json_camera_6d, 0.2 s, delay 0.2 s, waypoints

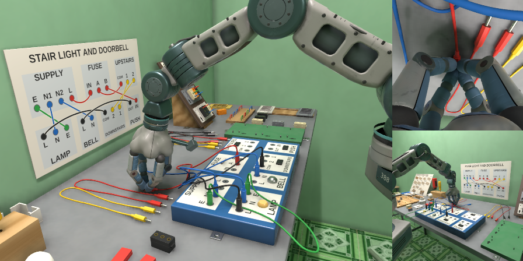R -127 135 753, -19 91 37, -82 6 -57, 6, tips 0 -15 157, 11 0 159, 0 10 158, -9 0 158. Base. Camera 396, -5 -94 -33
{"arm": {"position": [-0.127, 0.135, 0.753], "rotation": [0.547, 0.407, -0.731, -0.816, 0.064, -0.575], "gripper": 0.006, "thumb": [0.000, -0.015, 0.157], "index": [0.011, 0.000, 0.159], "middle": [0.000, 0.010, 0.158], "ring": [-0.009, 0.000, 0.158]}, "base": [0.000, 0.000, 0.000]}

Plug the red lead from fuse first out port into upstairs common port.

{"arm": {"position": [-0.127, 0.117, 0.750], "rotation": [0.549, 0.408, -0.729, -0.814, 0.063, -0.577], "gripper": 0.000, "thumb": [0.000, -0.002, 0.151], "index": [-0.012, 0.000, 0.145], "middle": [0.000, -0.011, 0.146], "ring": [0.010, 0.000, 0.145]}, "base": [0.000, 0.000, 0.001]}
